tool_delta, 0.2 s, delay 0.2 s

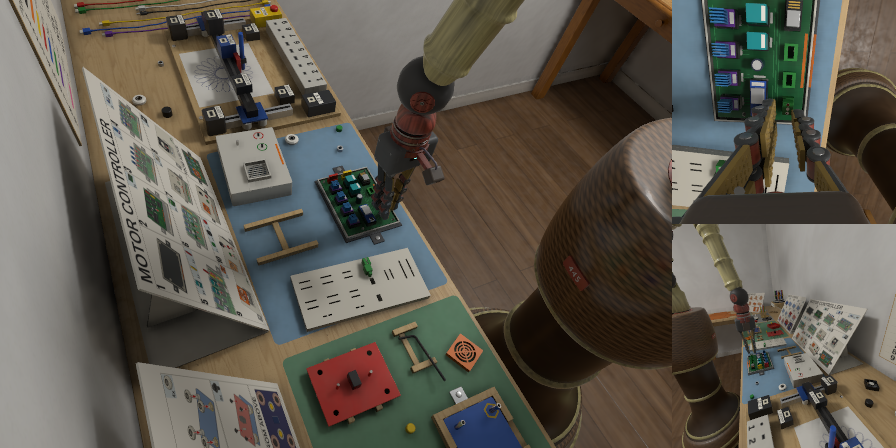R 172 696 556, -1 100 0, 88 1 48, 17. Base. Camera 755, 8 81 58, 99 -10 0

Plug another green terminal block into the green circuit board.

R482478494500499427503
